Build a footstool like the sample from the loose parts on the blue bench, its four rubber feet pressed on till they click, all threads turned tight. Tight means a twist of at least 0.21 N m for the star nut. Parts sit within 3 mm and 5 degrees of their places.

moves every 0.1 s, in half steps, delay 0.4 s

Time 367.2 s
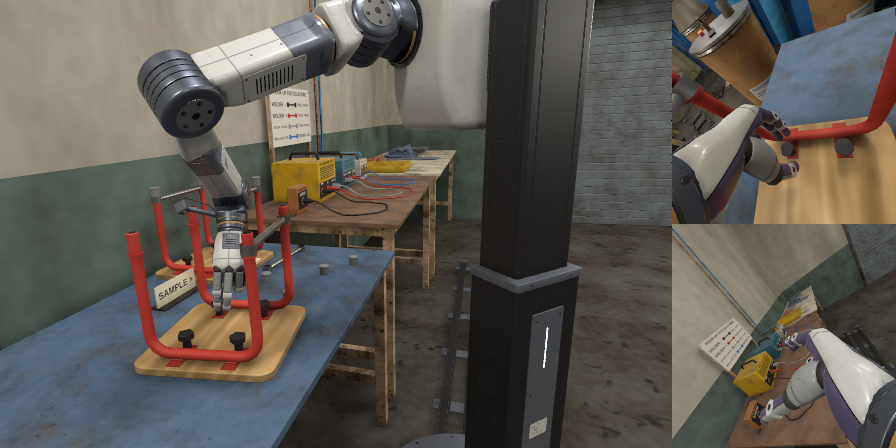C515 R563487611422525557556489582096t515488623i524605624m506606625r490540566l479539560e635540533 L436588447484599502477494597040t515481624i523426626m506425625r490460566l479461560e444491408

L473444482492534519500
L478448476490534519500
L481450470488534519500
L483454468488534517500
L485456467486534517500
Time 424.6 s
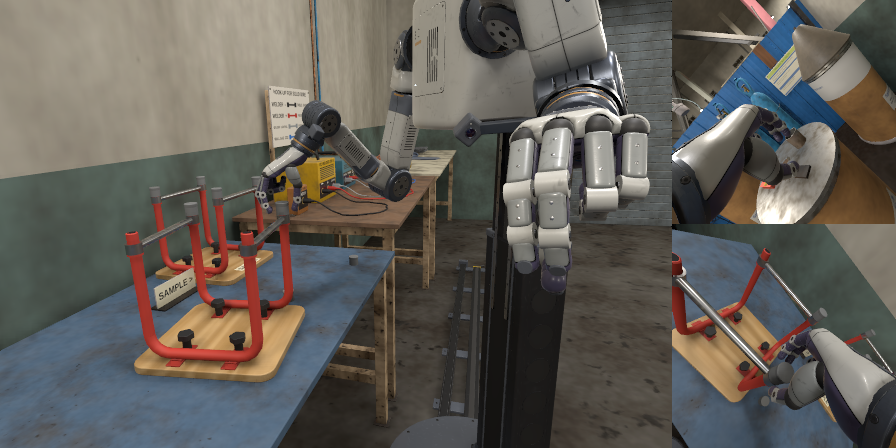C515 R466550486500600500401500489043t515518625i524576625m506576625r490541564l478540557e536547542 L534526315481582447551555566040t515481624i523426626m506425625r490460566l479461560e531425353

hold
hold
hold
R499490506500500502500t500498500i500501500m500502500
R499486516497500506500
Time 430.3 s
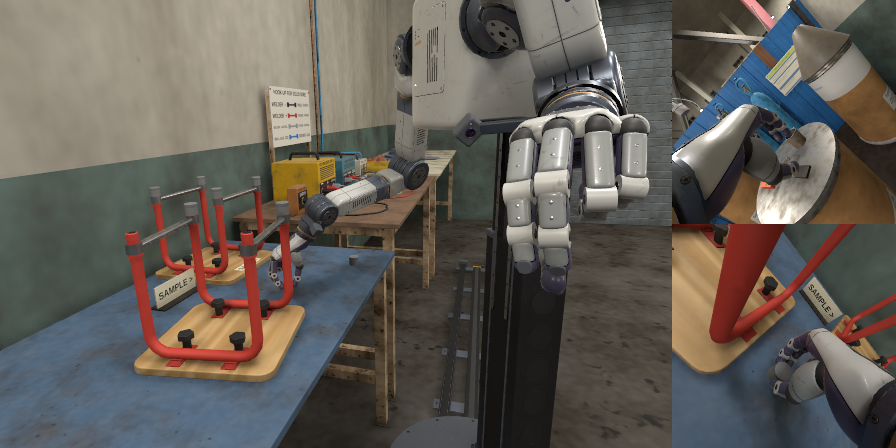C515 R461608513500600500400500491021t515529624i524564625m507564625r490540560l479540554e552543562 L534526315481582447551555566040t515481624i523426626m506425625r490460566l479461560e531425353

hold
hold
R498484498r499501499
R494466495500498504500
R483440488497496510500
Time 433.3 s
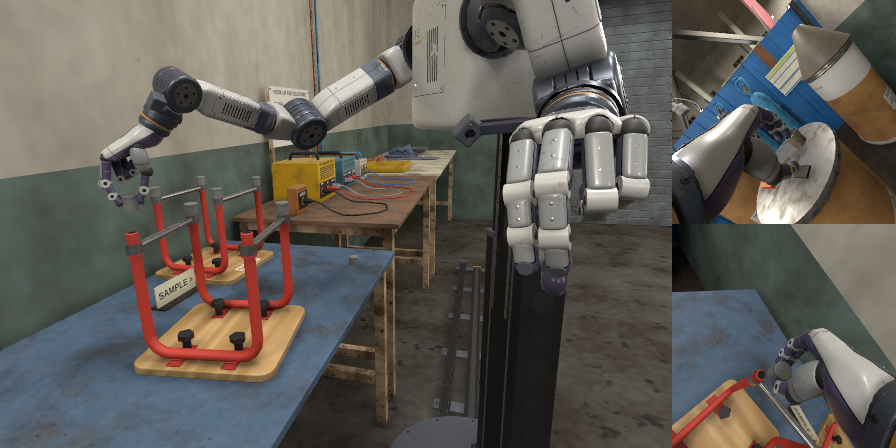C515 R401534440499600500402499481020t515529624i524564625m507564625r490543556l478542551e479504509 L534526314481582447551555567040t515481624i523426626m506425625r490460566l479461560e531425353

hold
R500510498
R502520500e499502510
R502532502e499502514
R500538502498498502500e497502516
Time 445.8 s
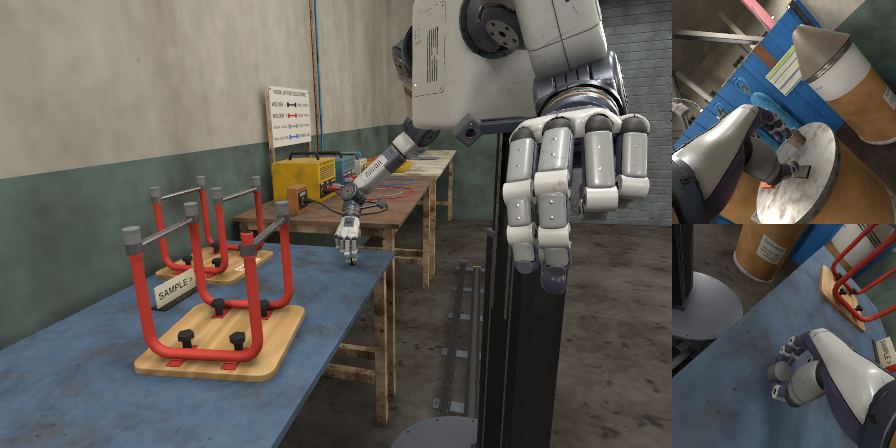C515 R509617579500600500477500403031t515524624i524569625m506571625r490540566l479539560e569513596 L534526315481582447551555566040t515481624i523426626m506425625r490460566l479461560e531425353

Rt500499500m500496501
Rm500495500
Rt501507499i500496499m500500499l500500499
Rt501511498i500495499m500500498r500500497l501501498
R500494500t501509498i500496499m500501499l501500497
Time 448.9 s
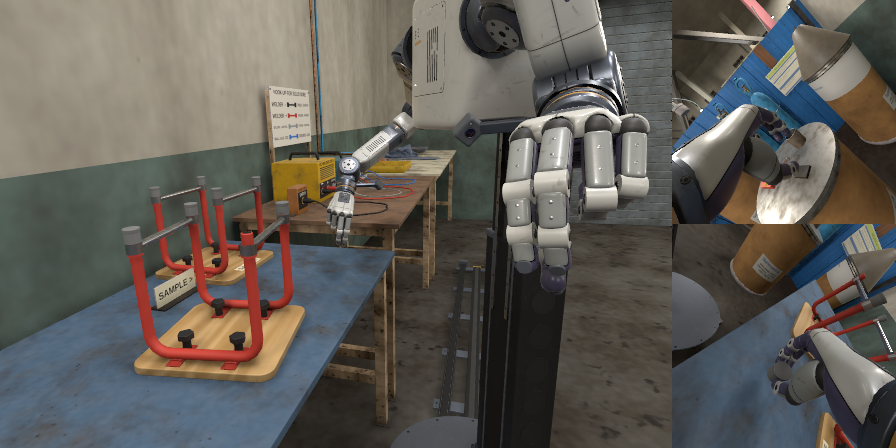C515 R499589546479598497494495400020t515528624i524564625m506563624r490543556l478542550e569499604 L534526315481582447551555566040t515481624i523426626m506425625r490460566l479461560e531425353

R477444398493492509500e475566462
R477446398494492505500e472574453
R475444397494492503500e459578444
R473444397494492501500e443576439
R471446399496492498500e432574430
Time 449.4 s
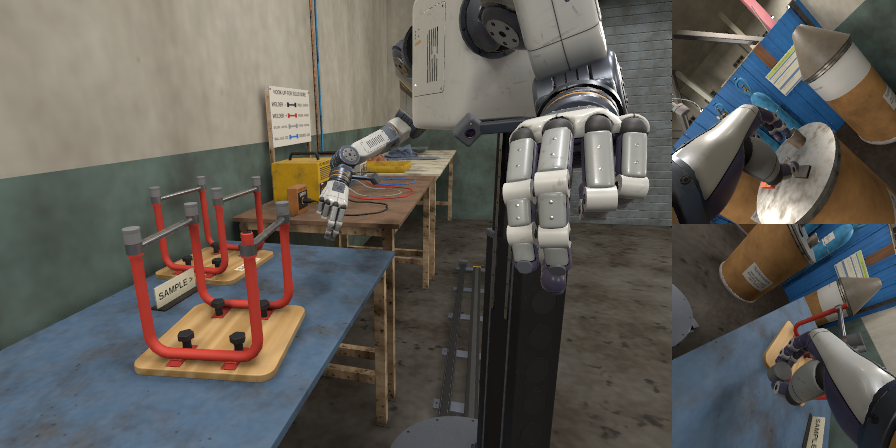C515 R492575520467594490503490401020t515529624i524564625m506563624r490543556l478542550e562507601 L534526315481582447551555566040t515481624i523426626m506425625r490460566l479461560e531425353

R469446399498492496500e419570419
R467448399501492494500e406562408
R463450398501492490500t502510498m500497500e394550398
R459450396505492488500e385536390
R457450398507492487500e382518383
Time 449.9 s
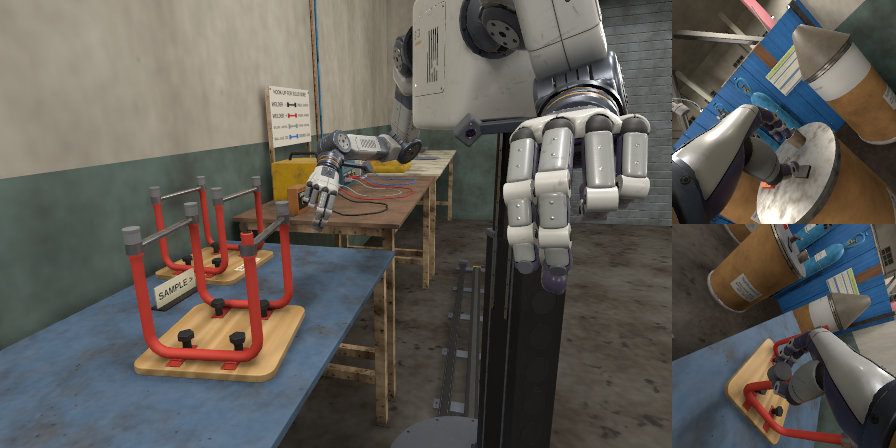C515 R485561493466592483510486402020t515529624i524564625m506563624r490543556l478542550e550527586 L534526315481582447551555567040t515481624i523426626m506425625r490460566l479461560e531425353

R455452398509492485500e384502380
R451454397510492483500e388484376
R449454397512490483500e394468374
R449456395514490483500e391446386
R451460399514490481500e388420408
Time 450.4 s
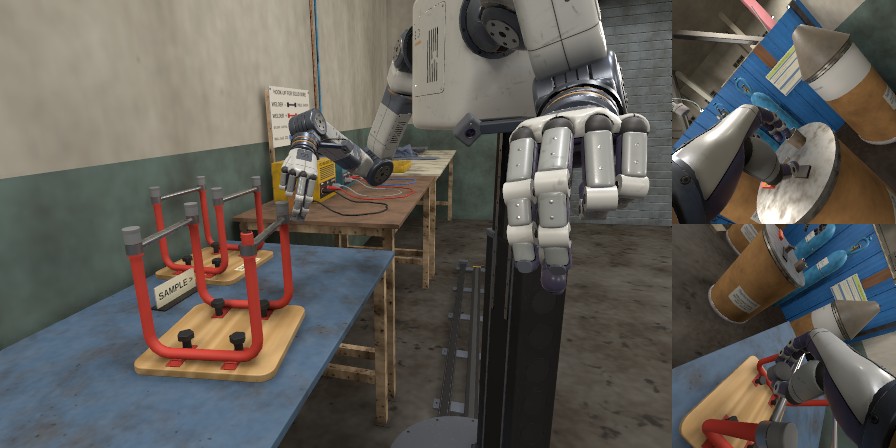C515 R476549468475595484516488402020t515528624i524564625m506564625r490543556l478542550e523538560 L534526315481582447551555566040t515481624i523426626m506425625r490460566l479461560e531425353

R450466407514490481500e403410419
R456472424511492485500e434424424
R469482445507494489500
R484492471503496494500
R493498489500498498500
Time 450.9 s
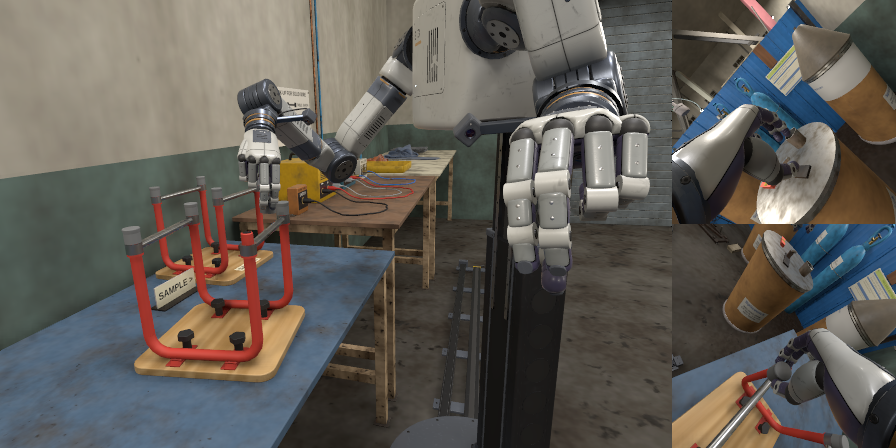C515 R464538442491599494523496403020t515528624i524564625m506564625r490543556l478542550e494527531 L534526314481582447551555566040t515481624i523426626m506425625r490460566l479461560e531425353

hold
hold
hold
R500510500
R500520500
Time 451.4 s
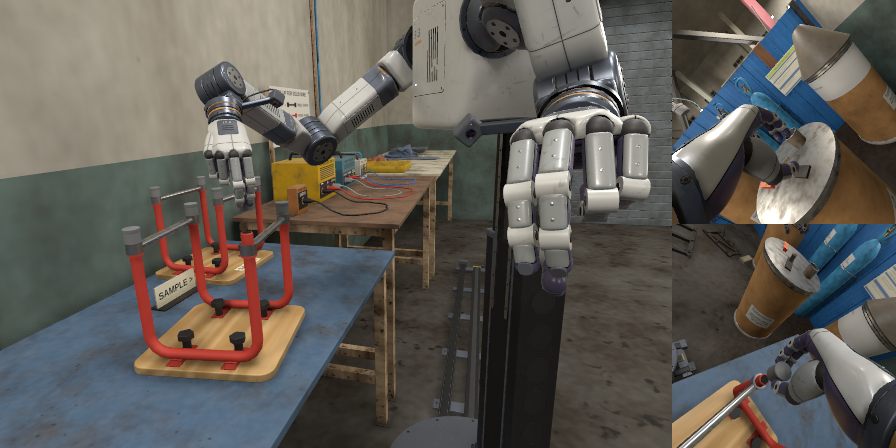C515 R457534430501600501528500404020t515528624i524564625m506564625r490543556l478542550e484515517 L534526314481582447551555567040t515481624i523426626m506425625r490460566l479461560e531425353

R498532500
R498536500
R498534500
R500526500
R500518500500506500500
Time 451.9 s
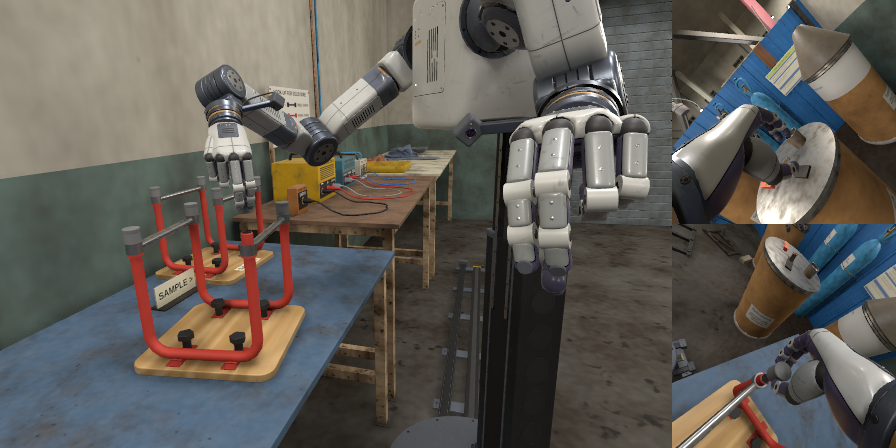C515 R457536430500600500528500404020t515528624i524564625m506564625r490543556l478542550e485516518 L534526314481582447551555567040t515481624i523426626m506425625r490460566l479461560e531425353

R500512500500514502500
R500508500500522502500
R500506500498530500500
R500506502500534500500
R498506500500536500500
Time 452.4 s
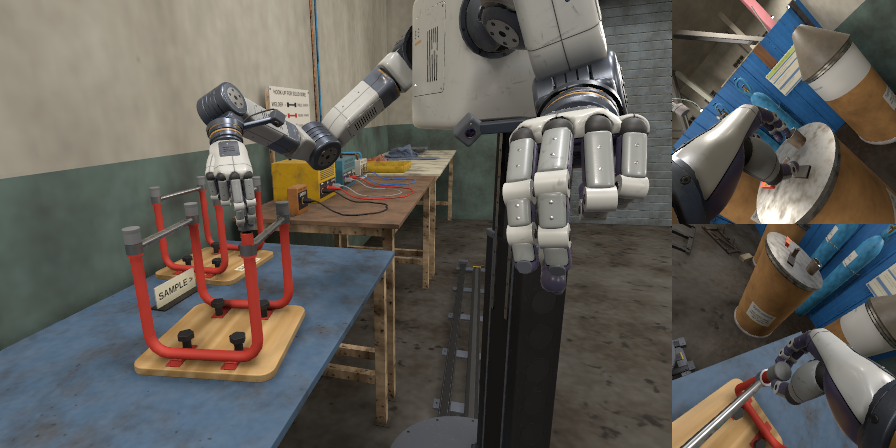C515 R457543430500600500527500404021t515528624i524564625m506564625r490543556l478542550e487519518 L534526315481582447551555566040t515481624i523426626m506425625r490460566l479461560e531425353

R500506500500534500500
R500506500500534500500
R500504500500528500500
R500504500500522500500
R500502500500512500500
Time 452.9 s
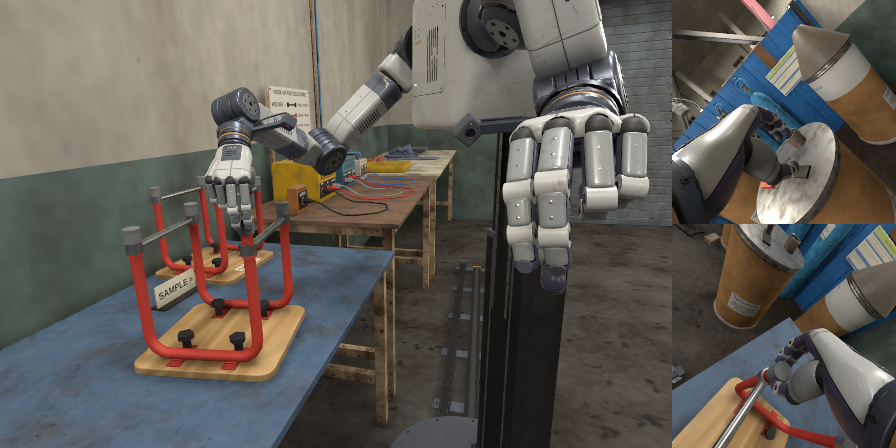C515 R457545430500600500502500400022t515527625i524565625m506564625r490543556l478542550e490523521 L534526315481582447551555566040t515481624i523426626m506425625r490460566l479461560e531425353

hold
hold
R500504500t501514496i498491497m500495497l500500501
R500508500t502523493i498486496m500491496r500500501
R500514500t502526491i497485495m500489495
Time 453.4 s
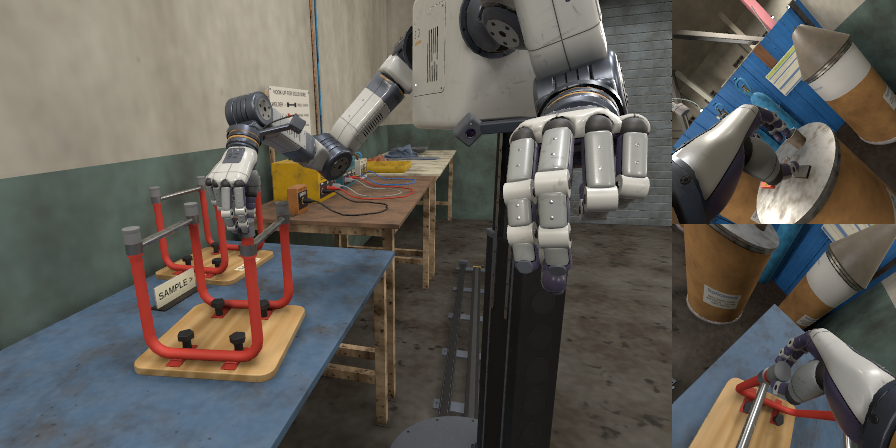C515 R457546430500600500480500402022t515527625i524565625m506564625r490543556l478542550e493526522 L534526315481582447551555566040t515481624i523426626m506425625r490460566l479461560e531425353

R500516500t503527490i498484495
R500518500i497484495m499489495r500500499
R500518500
R500518500
R500524502
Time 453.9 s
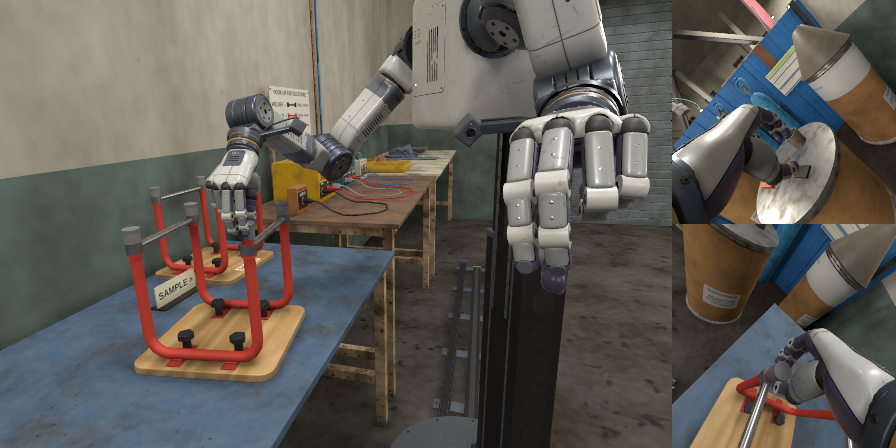C515 R457548430500600500480500402021t515528624i524565625m506564625r490543557l478542551e494527522 L534526315481582447551555566040t515481624i523426626m506425625r490460566l479461560e531425353

R500528502
R498530502
hold
hold
R498516502t503528490i498486496l501500499
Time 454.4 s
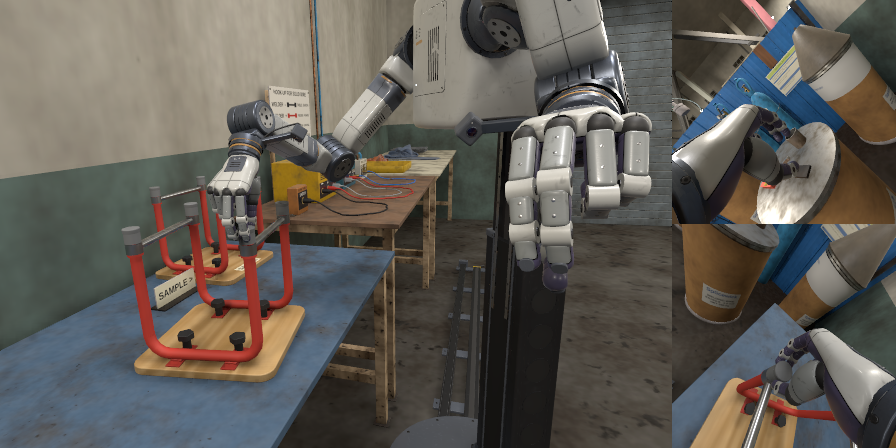C515 R457550430500600499480499402021t514528624i524564625m505563624r490543556l478542551e495528523 L535526315481582447551555566040t515481624i523426626m506425625r490460566l479461560e531425353

R498510502
R498504502
R498496502
R500492502
R500488502
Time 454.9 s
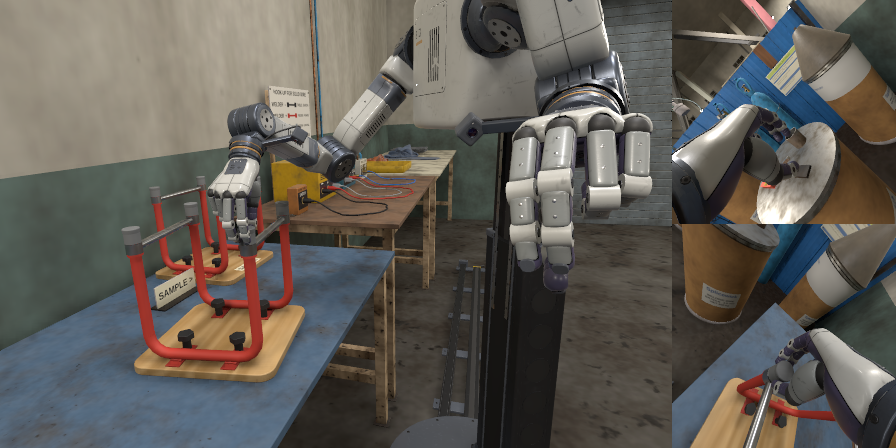C515 R457551430500600499480499402021t515527624i524564625m505563624r490543556l478542551e495528523 L535526315481582447551555566040t515481624i523426626m506425625r490460566l479461560e531425353

hold
hold
R500490500
hold
Ri497484494m500488495
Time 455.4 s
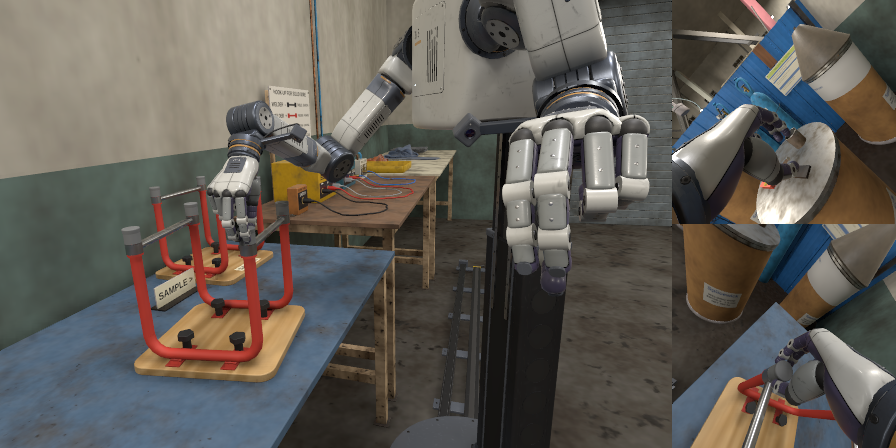C515 R457550430500600500480500402021t515528624i524565626m505563624r490543556l478542551e495528523 L534526314481582447551555567040t515481624i523426626m506425625r490460566l479461560e531425353

R500494500
R500498500
R500500500t501514497i499492498m500494498
Rt500501500i500500501m500501500
Rt500498500i500503500m500502500
Rt500497500i500504500m500504500
Rt500491499i500511499m500511500r500499502l500499501
Rt500490499i500510499r500497503l501498505
Rt500494499i499506499m501507500r500498506l500499504
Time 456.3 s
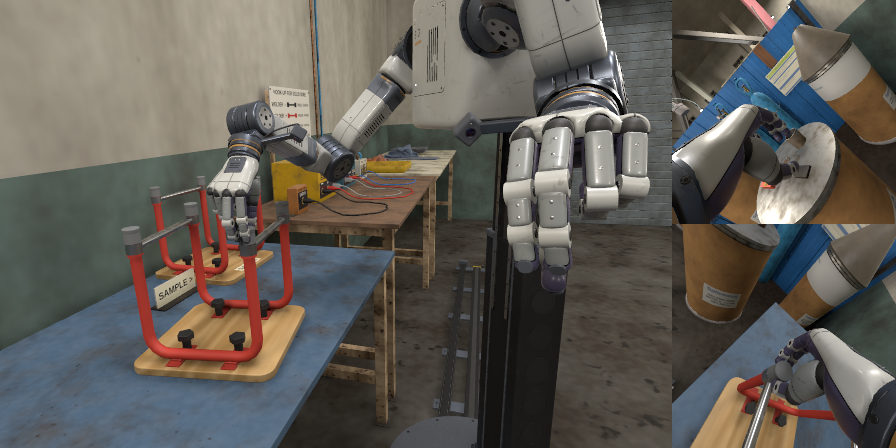C515 R457550430500600500480500402022t515527625i524565626m505564625r490543556l478542551e495528523 L534526315481582447551555566040t515481624i523426626m506425625r490460566l479461560e531425353

Rt500498500r500499504l501498504
R500496500r500500503l500499504
R500484502i500499500r500500502l501499504
R500472500t500501500r500500502
R500468500r500500502
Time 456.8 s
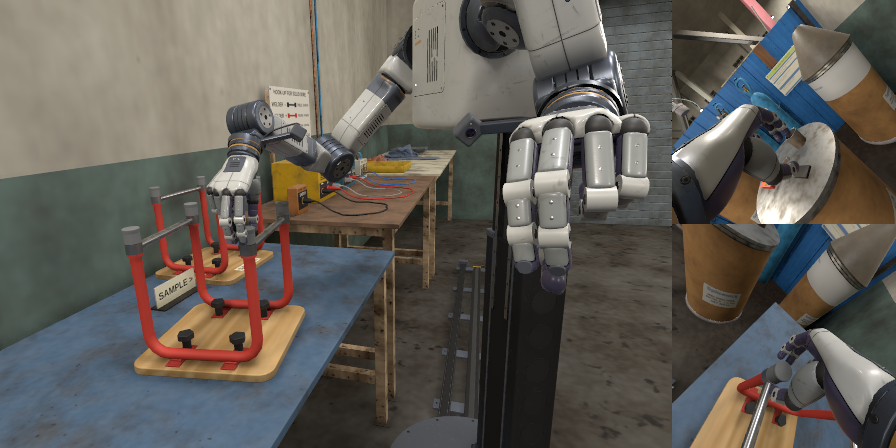C515 R457550430500600500480500402043t515517624i524576625m506575625r490540559l479540554e495527523 L534526315481582447551555566040t515481624i523426626m506425625r490460566l479461560e531425353

R500476500r500500502l500500501
R500488500r500500502
Rr500500502
hold
hold
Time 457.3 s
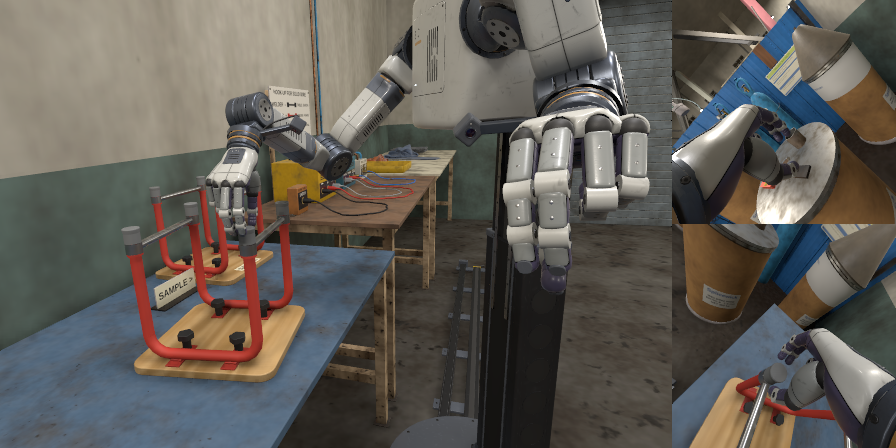C515 R457545430500600500480500402042t515518624i524575625m506575625r490540563l479539559e493526522 L534526315481582447551555566040t515481624i523426626m506425625r490460566l479461560e531425353

R500486500498500504500
R500470500493500507500t500493500i500507500m500507500
R502442502487500513500t500482500i500519500m500519500e484486527
R504422504482500519500t500482500e475478538
R504410504478498522500m500512500e468468547
R504414504476498520500t500495500e478474540
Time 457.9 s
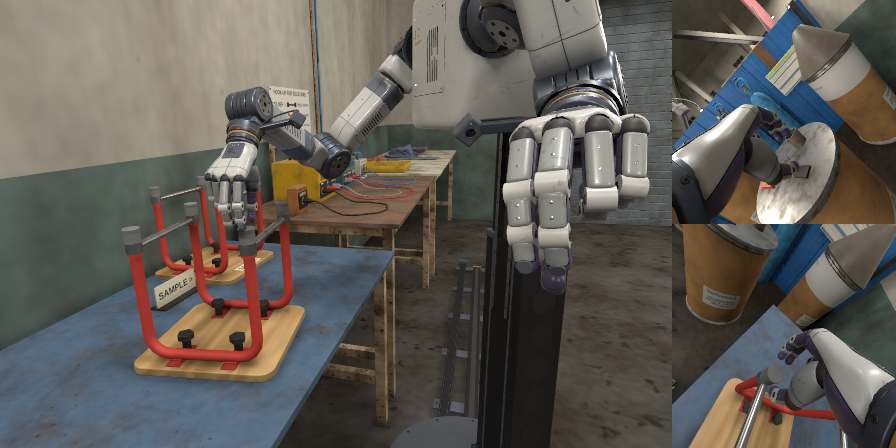C515 R457543430499600499480499402042t515518624i524575625m506575625r490540566l479539559e493526522 L534526315481582447551555566040t515481624i523426626m506425625r490460566l479461560e531425353

R502434504481500516500
R502460502487502511500
R502484500
R500494500
hold
